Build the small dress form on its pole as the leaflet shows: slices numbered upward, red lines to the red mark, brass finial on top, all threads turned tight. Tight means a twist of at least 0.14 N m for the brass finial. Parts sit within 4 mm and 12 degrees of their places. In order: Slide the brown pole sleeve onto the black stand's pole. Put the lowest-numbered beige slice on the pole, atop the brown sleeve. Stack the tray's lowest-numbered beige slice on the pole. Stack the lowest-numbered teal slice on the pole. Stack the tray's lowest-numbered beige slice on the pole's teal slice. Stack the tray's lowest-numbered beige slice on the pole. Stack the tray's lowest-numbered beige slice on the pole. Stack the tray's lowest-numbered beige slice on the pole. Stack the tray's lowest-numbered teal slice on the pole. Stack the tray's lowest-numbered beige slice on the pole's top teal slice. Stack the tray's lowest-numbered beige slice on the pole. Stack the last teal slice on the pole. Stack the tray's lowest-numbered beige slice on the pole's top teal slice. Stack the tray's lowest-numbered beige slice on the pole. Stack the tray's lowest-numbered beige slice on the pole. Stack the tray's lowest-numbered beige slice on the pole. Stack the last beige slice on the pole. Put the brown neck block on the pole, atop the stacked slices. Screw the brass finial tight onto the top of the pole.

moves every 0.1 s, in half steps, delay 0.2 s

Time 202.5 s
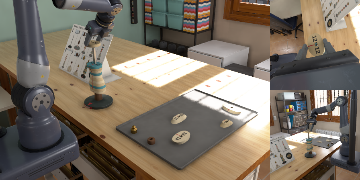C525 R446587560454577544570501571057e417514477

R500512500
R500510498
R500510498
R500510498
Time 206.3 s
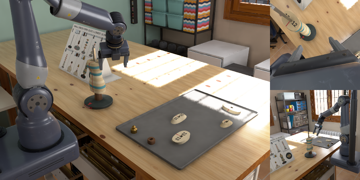C525 R474609535494591542599502510102e415514472

R576526437478580505500
R574526434480580507500
R572526434482580509500
R570530434484580511500
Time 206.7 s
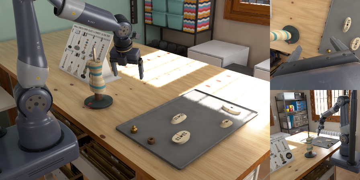C525 R491614521511597523588502453102e421515474

R570530434488580514500
R570532432492580514500
R570536432494582512500
R570540432496580510500
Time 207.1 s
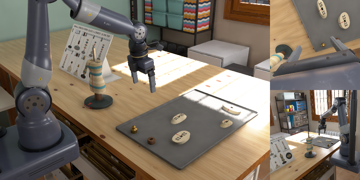C525 R506621506509599506545501411102e435518478

R570542430498580510500
R570550430500580508500
R570564430502580506500
R562570440502570502500
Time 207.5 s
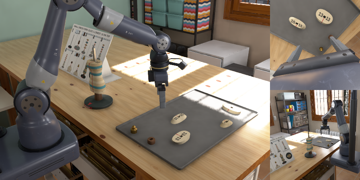C525 R524631490501600499478499403102e453526476

R545564457500552500500
R527552473500536500500
R515538484500524500500
R506524492500514498500
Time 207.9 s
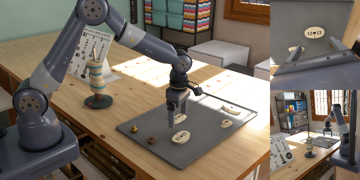C525 R534644480499600500441499419102e467536473

R502512496500506498500
R498506498500502500500
R498502500
hold
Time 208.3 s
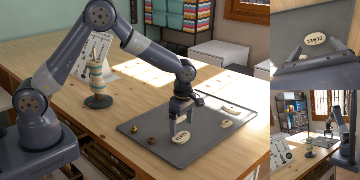C525 R536649478499600500434499425102e470538473

hold
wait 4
R498516500
R498534500
R498542500
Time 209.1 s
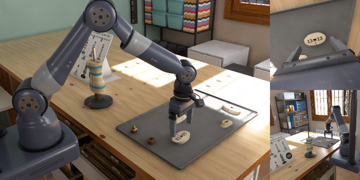C525 R536651478499600500434499425102e470539473

R500538500
R500526500
R498514500500500498481
R498506500
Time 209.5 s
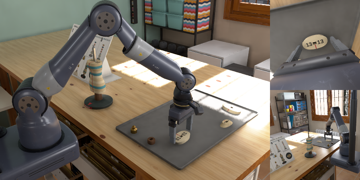C525 R536658479499600500434499425102e474543473

hold
hold
hold
hold
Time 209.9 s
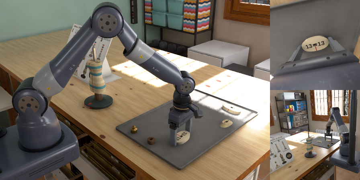C525 R536660479499600500434499425089e474543473

R498496498500500500494
R498486498
R498474500
R498462500
R496452504
R481440519500492500500
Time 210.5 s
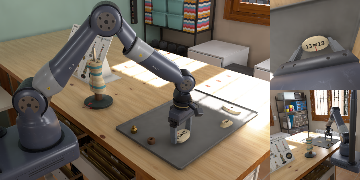C525 R536656479499600500434499425088e472540473

R461434541500482500500
R442424560500474500500
R430416570500468502500
R425414574500462502500
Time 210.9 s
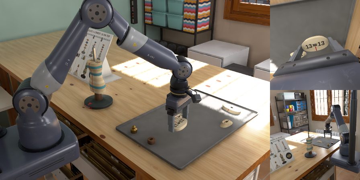C525 R530643485500600500441500419088e461531476

R423416575500458502500
R421416575502454502500
R419416575502452502500
R420420573500452500500
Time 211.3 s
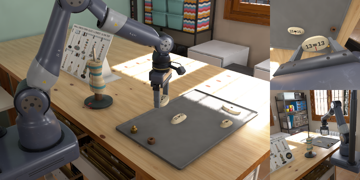C525 R514624501500600499467499406088e442521479

R417420575500450500500
R415422575500450502500
R416424573500450502500
R414426573502452502500
